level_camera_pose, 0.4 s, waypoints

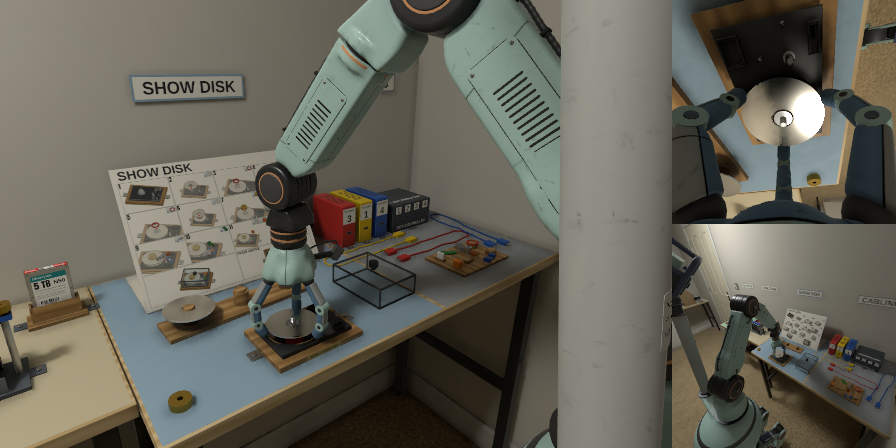R -76 422 645, 0 100 0, -5 0 -100, 90, tips 0 -54 147, 46 26 147, -46 26 147. Base. Camera 464, 0 35 94, 100 0 0
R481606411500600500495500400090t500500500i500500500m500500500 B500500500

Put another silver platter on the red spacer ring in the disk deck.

R481607411500600500495500400076t500503500i496498500m504498500
